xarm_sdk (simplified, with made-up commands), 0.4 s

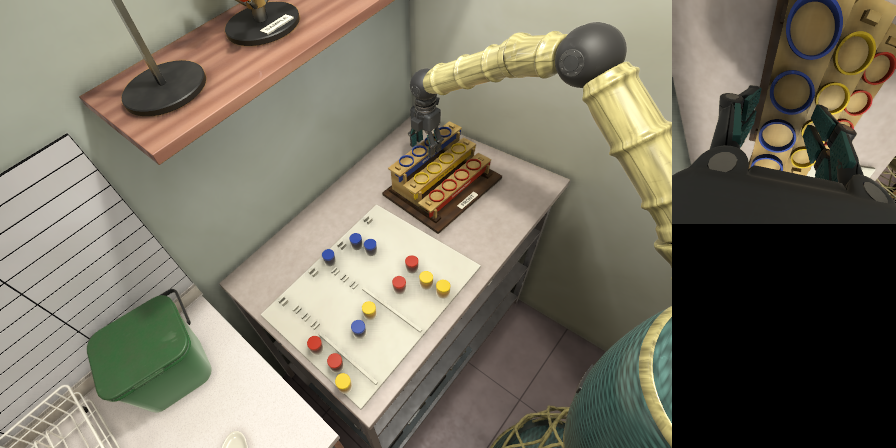R 883 -460 157, 0 -1 -100, -99 14 0, 67. Base. Camera 274 438 1123, 51 -38 -77, -74 -65 -16
arm.set_servo_cartesian([882.7, -460.1, 156.5, -179.8, -0.6, -98.3])
arm.set_gripper_position(512)
base.move(0.0, 0.0, 0.0)

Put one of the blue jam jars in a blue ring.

arm.set_servo_cartesian([873.4, -465.8, 180.7, -179.8, -0.7, -98.2])
base.move(0.1, 0.0, 0.0)
